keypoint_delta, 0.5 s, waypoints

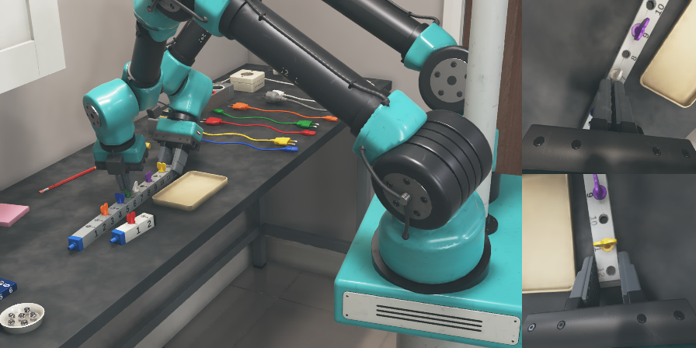R -222 690 1636, -25 78 -58, -92 0 40, 25. L -291 656 1486, 4 95 30, 99 0 -15, 2. Camera 714, -1 40 92, 100 3 0

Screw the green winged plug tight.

R500502500476499509522499489 L484501508544499460532500503
